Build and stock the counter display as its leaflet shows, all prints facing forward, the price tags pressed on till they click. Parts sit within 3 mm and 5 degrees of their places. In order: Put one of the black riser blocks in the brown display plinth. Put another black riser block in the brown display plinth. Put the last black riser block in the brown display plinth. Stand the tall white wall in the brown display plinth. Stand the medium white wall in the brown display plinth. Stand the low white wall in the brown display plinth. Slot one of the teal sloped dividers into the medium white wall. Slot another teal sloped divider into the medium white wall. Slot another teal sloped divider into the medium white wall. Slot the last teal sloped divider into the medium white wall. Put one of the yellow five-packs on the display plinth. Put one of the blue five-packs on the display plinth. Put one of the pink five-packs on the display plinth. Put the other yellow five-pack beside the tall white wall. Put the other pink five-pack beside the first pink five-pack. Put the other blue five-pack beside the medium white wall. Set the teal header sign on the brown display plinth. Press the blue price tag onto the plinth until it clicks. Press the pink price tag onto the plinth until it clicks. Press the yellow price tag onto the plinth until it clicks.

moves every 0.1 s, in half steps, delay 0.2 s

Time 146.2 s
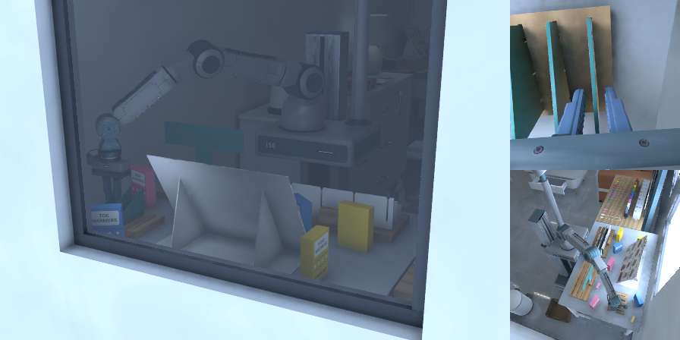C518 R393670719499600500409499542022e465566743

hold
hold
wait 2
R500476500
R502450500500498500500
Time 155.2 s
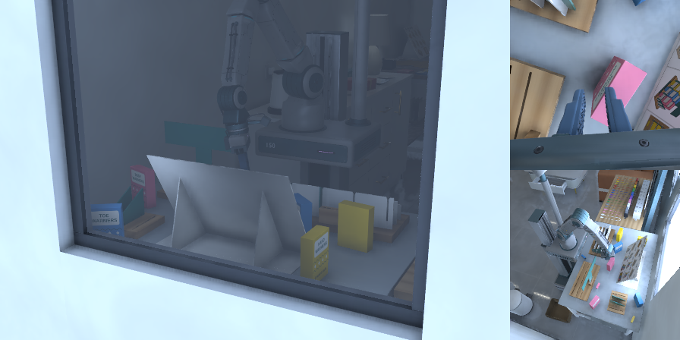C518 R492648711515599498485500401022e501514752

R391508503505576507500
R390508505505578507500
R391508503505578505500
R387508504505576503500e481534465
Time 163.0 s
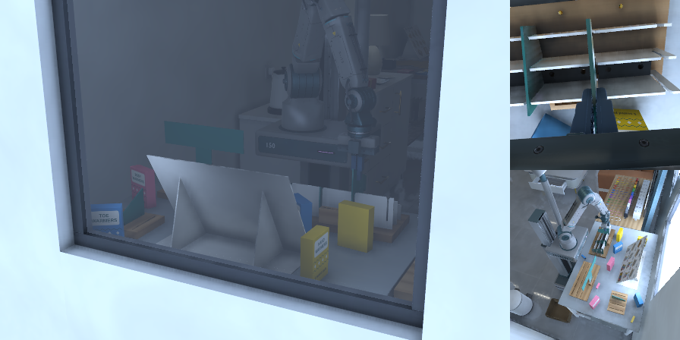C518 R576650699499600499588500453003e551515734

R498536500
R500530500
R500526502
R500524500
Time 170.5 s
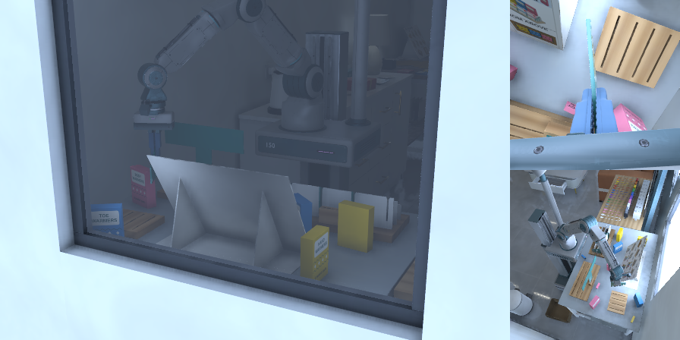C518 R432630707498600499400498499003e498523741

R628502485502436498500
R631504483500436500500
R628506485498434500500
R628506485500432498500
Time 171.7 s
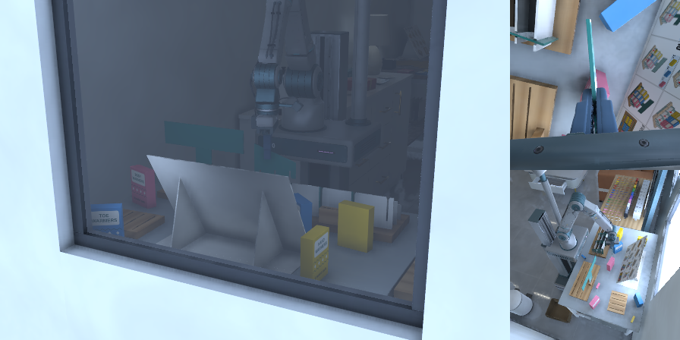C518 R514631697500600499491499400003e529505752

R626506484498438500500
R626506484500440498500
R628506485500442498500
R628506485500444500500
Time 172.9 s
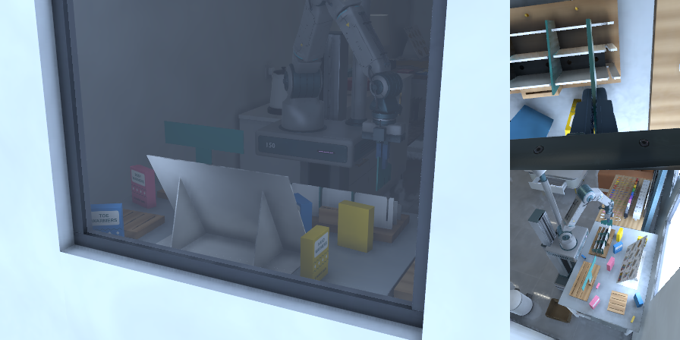C518 R594637687500600500588500452003e556515735

hold
hold
hold
R500500500
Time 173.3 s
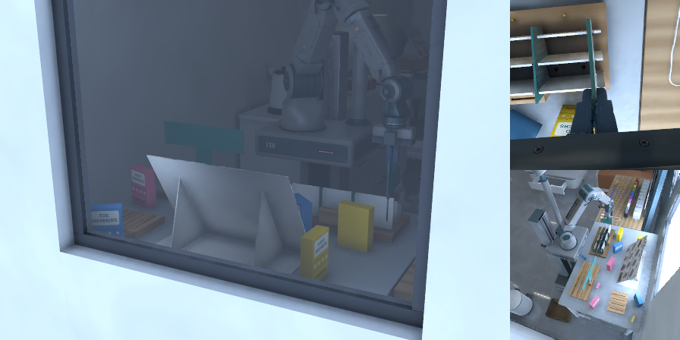C518 R598639687500600500589500454003e559517733

R500506500
R498516500
R498526498
R500530498
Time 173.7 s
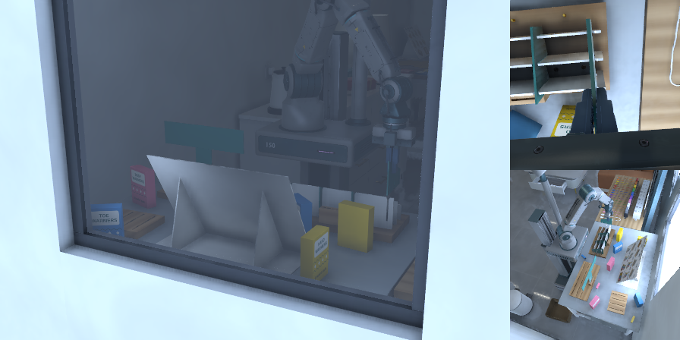C518 R598640687500600500589500454003e559517733

R500536500
R498544502498502500500
R498550502
R500550500
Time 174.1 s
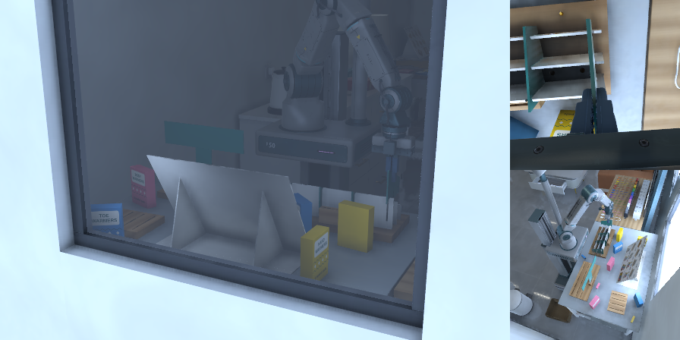C518 R598647687500600500589500454003e561520729

R500546500
R500540500
R500532500
R500528500
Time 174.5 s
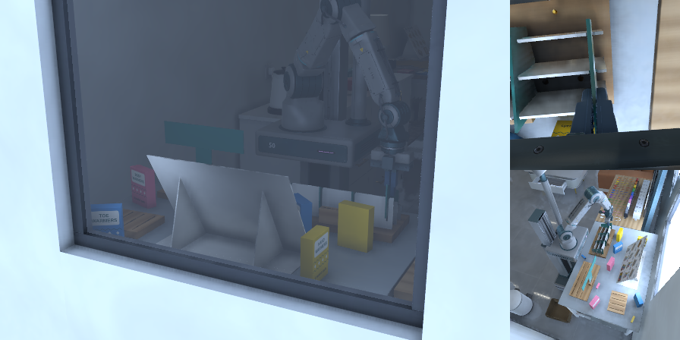C518 R598658687501600499588499453003e564526724

R500526500
R500526502
R500520500
hold
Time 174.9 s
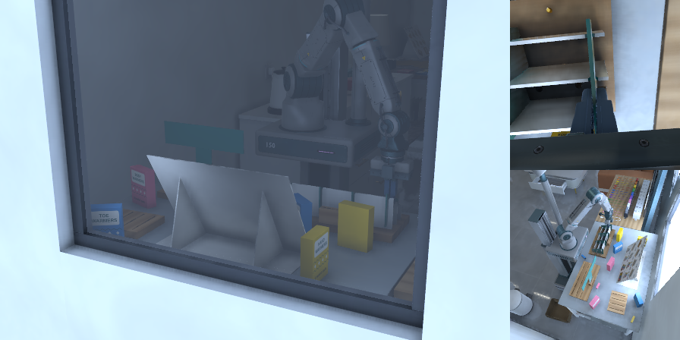C518 R598664687500600499588499453003e566530721

hold
R500500502500500500512
hold
hold
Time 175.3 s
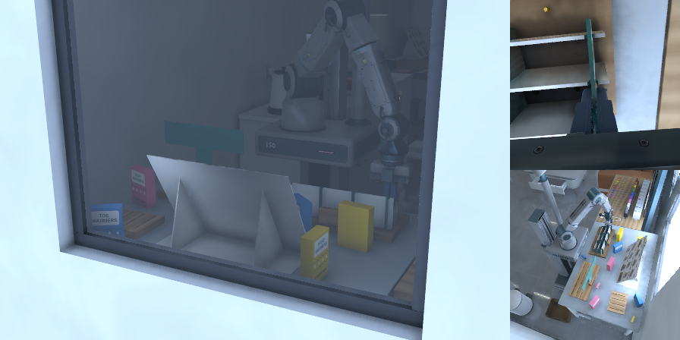C518 R598666686501600499588499453003e567532720

R500500500
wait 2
R500476500
R498448500
R497428497500510500500
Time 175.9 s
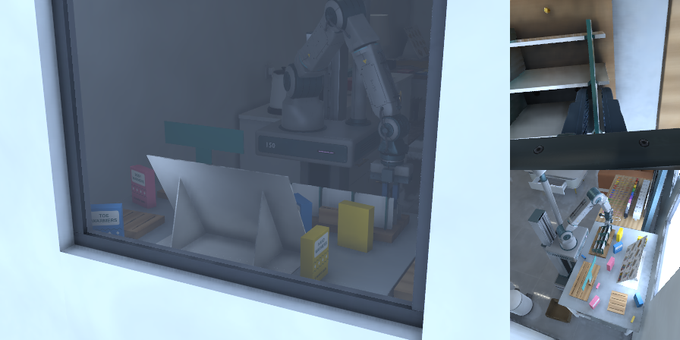C518 R598665687500600499588499453015e567532720

R489426494500526500500
R480436481500548500500e487464534
R466454470502568500540e493476525
R457472464500578500540
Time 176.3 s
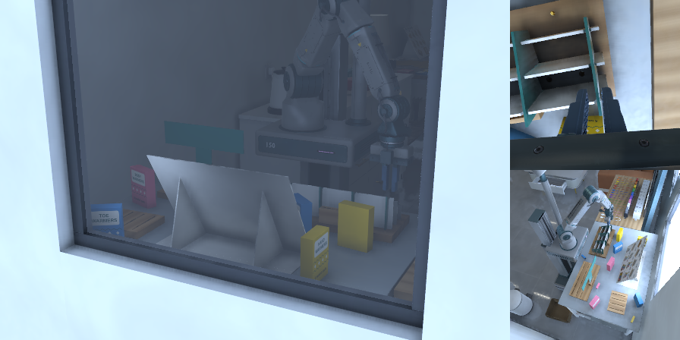C518 R597653686501600499584499446015e563524726

R455486462500580500540
R457496462500580500512
R457502464500580500500
R457506464500580500500
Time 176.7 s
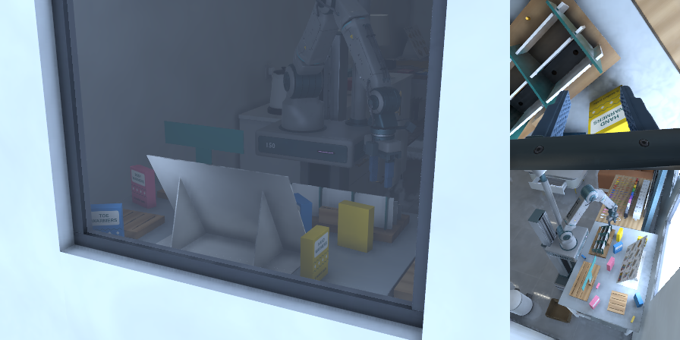C518 R588645678501600499537499407060e561520730

R455506462500578502500
R452508459500578502500
R452512459500576500500
R457520464500562500500
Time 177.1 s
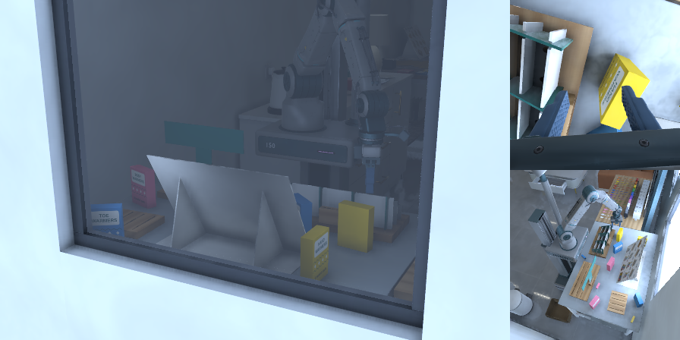C518 R578646670500600499479498402060e562522728

R466526470500544500500
R479518483500522500500
R491506494
hold
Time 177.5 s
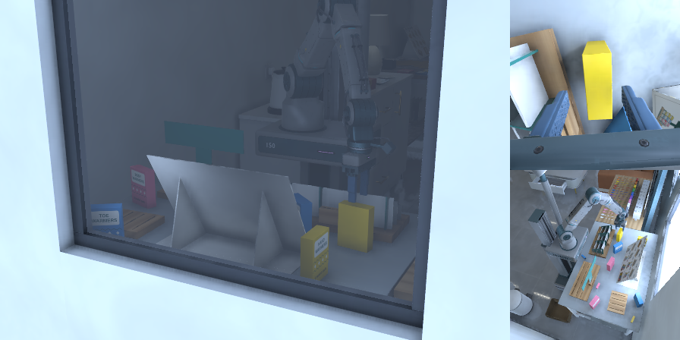C518 R570651663500600499442499419060e562527723

R502500502500500500500
hold
R500504500
R500522500
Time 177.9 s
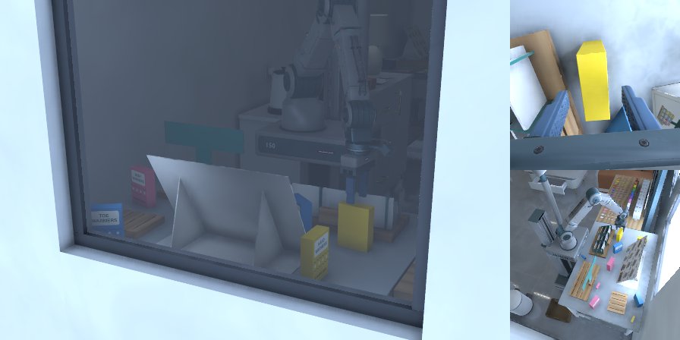C518 R570651663500600499441499419060e562528722

R500540500e512522482
R500542502
R502532502
R500518502
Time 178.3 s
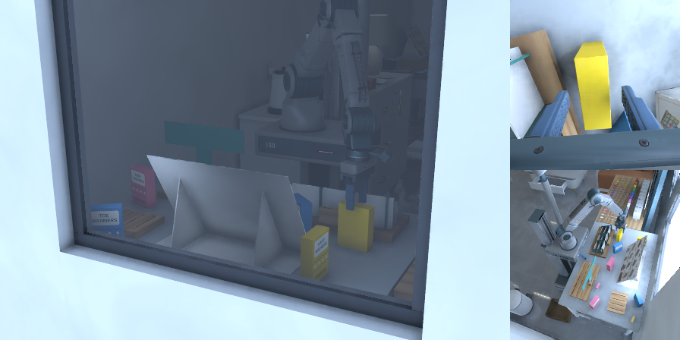C518 R570657663500600499441499419060e563530720

hold
hold
R500498500500500500471
hold
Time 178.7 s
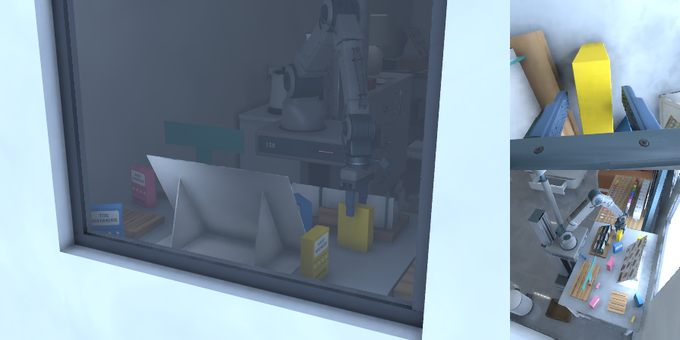C518 R570660663500600499441499419060e563533718

hold
hold
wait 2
R500476500500500500496
R502450502500498500500
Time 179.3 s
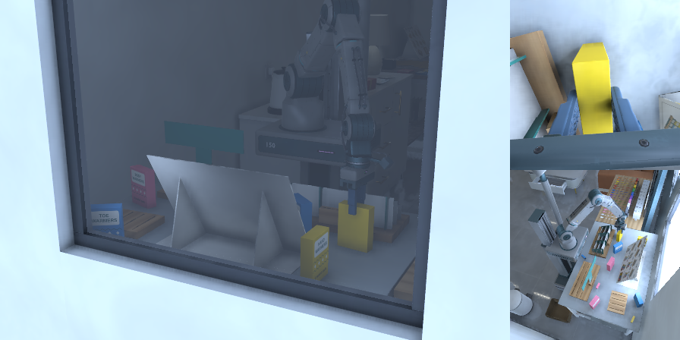C518 R570660663500600499441499419033e563533718

R503416505
R506396511500496500500
R514384521500492500500
R523386536500492500500
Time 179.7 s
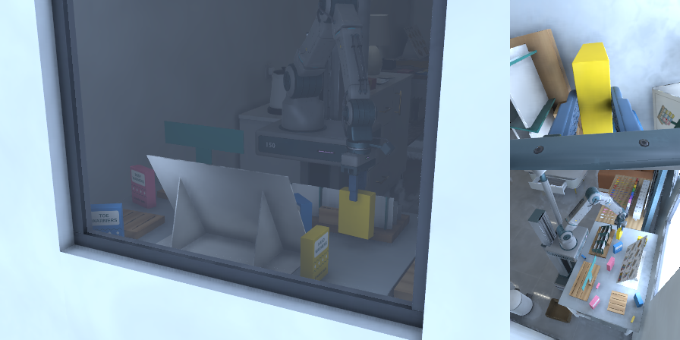C518 R570647663500600499442499419033e562527723

R533400556500492500500
R543422577500492500500
R553456595500492500500
R559486605502492500500
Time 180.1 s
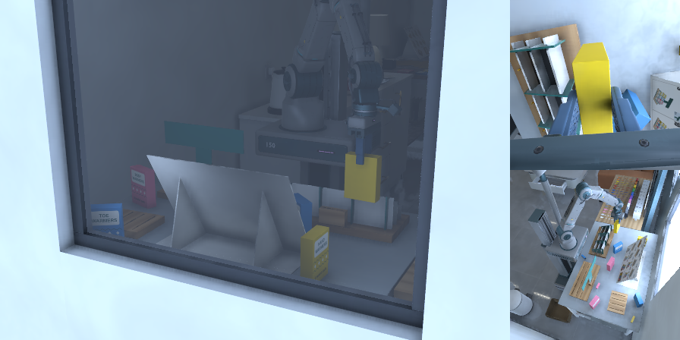C518 R576625673500600498447499415033e561513738

R559512605502492500500
R553530597500494500500e522488540
R538544572500496500500
R522548542
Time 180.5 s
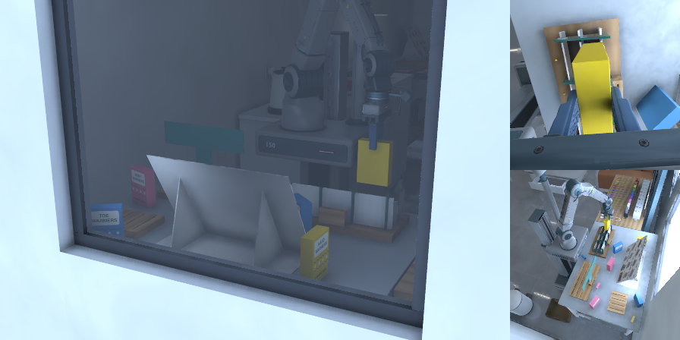C518 R588623694500600499452499412033e562505753

R509532516502498500500
R501512504
hold
hold
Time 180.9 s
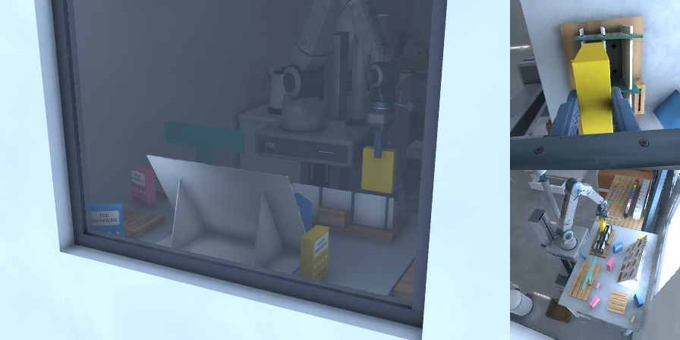C518 R593632702500600499453499412033e566506754

R500514500
R500530500
R498538500
R498538500
